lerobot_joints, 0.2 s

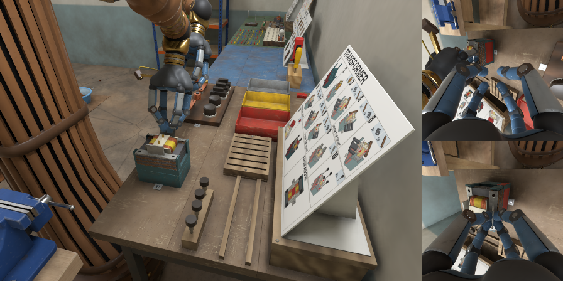R joints 6 87 -115 112 84 -95 57, 458 -11 142, 4 -47 -88, 63 69 -34, 5, tips 0 -12 178, 13 1 178, 1 12 179, -12 -1 179. L joints 89 71 -112 134 92 -54 -1, 442 173 205, 6 -70 -71, -75 44 -50, 35, tips 0 28 179, 27 0 179, 0 -28 179, -28 0 178. Torso joints 470. Base. Camera 788 -573 542, -27 77 -58, 95 32 0
{"right_j1.pos": 6.3, "right_j2.pos": 87.1, "right_j3.pos": -115.2, "right_j4.pos": 111.9, "right_j5.pos": 83.6, "right_j6.pos": -95.2, "right_j7.pos": 56.8, "right_grip.pos": 3, "right_thumb_x.pos": 0.0, "right_thumb_y.pos": -12.4, "right_thumb_z.pos": 178.3, "right_index_x.pos": 13.4, "right_index_y.pos": 0.5, "right_index_z.pos": 178.0, "right_middle_x.pos": 0.6, "right_middle_y.pos": 12.5, "right_middle_z.pos": 178.8, "right_ring_x.pos": -12.5, "right_ring_y.pos": -0.6, "right_ring_z.pos": 178.5, "left_j1.pos": 89.2, "left_j2.pos": 70.8, "left_j3.pos": -111.8, "left_j4.pos": 134.4, "left_j5.pos": 92.0, "left_j6.pos": -54.2, "left_j7.pos": -1.5, "left_grip.pos": 18, "left_thumb_x.pos": 0.0, "left_thumb_y.pos": 27.5, "left_thumb_z.pos": 178.7, "left_index_x.pos": 26.9, "left_index_y.pos": -0.2, "left_index_z.pos": 178.5, "left_middle_x.pos": -0.1, "left_middle_y.pos": -27.6, "left_middle_z.pos": 178.6, "left_ring_x.pos": -27.6, "left_ring_y.pos": 0.1, "left_ring_z.pos": 178.4, "t1.pos": 469.9, "forward.pos": 0.0, "left.pos": 0.0, "turn_left.pos": 0.0}

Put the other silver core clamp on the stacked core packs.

{"right_j1.pos": 6.4, "right_j2.pos": 87.1, "right_j3.pos": -115.3, "right_j4.pos": 112.2, "right_j5.pos": 83.4, "right_j6.pos": -95.3, "right_j7.pos": 57.3, "right_grip.pos": 0, "right_thumb_x.pos": 0.0, "right_thumb_y.pos": -11.9, "right_thumb_z.pos": 177.8, "right_index_x.pos": 13.0, "right_index_y.pos": 0.0, "right_index_z.pos": 177.5, "right_middle_x.pos": 0.1, "right_middle_y.pos": 11.5, "right_middle_z.pos": 178.3, "right_ring_x.pos": -11.5, "right_ring_y.pos": -0.1, "right_ring_z.pos": 178.0, "left_j1.pos": 89.2, "left_j2.pos": 70.8, "left_j3.pos": -111.8, "left_j4.pos": 134.4, "left_j5.pos": 92.0, "left_j6.pos": -54.2, "left_j7.pos": -1.5, "left_grip.pos": 18, "left_thumb_x.pos": 0.0, "left_thumb_y.pos": 27.3, "left_thumb_z.pos": 178.8, "left_index_x.pos": 27.7, "left_index_y.pos": 0.1, "left_index_z.pos": 178.8, "left_middle_x.pos": 0.2, "left_middle_y.pos": -27.6, "left_middle_z.pos": 178.6, "left_ring_x.pos": -27.3, "left_ring_y.pos": -0.1, "left_ring_z.pos": 178.7, "t1.pos": 469.9, "forward.pos": 0.1, "left.pos": 0.0, "turn_left.pos": 0.0}
